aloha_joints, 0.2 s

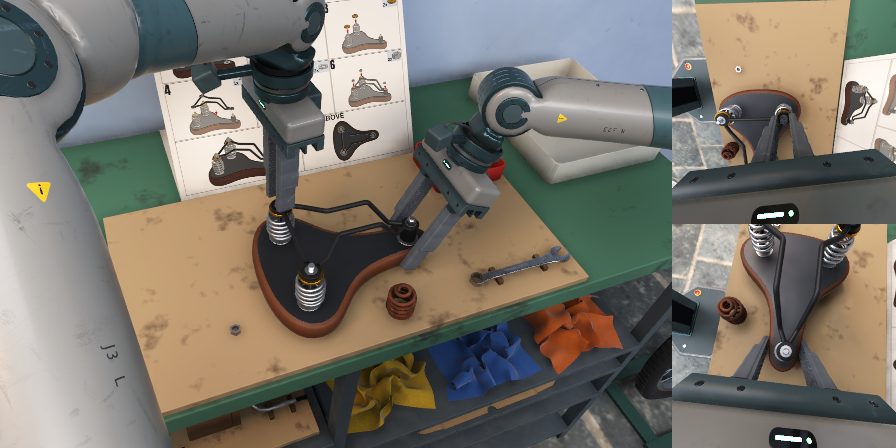R joints 97 47 -95 109 -73 66 -31, 578 -141 33, 0 42 -91, 100 0 0, 55. L joints 125 9 -125 82 130 -72 152, 640 27 132, 0 0 -100, 99 12 0, 20. Torso joints 590. Base. Camera 109 207 676, 61 -31 -73, -38 -92 8
[2.187, 0.164, -2.176, 1.440, 2.272, -1.258, 2.661, 0.15, 1.685, 0.816, -1.661, 1.895, -1.279, 1.158, -0.544, 0.43, 0.590, 0.000, 0.000, 0.000]

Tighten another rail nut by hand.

[2.188, 0.162, -2.178, 1.439, 2.274, -1.258, 2.675, 0.15, 1.685, 0.817, -1.661, 1.896, -1.278, 1.158, -0.543, 0.35, 0.590, 0.000, 0.000, 0.000]
